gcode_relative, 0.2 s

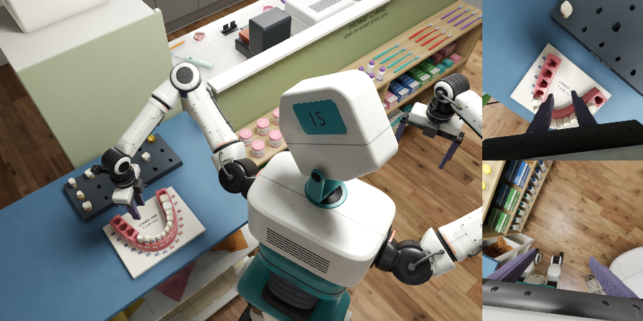R 412 -155 293, 0 0 -100, 0 -100 0, 128. L -112 538 117, -1 0 -100, 89 45 -1, 42. Base. Camera -471 -140 1235, 50 35 -79, 54 -84 -4

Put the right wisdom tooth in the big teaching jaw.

T2 G91 G1 X42.7 Y34.6 Z0.0 A0.0 B-0.1 C11.6 S41.6
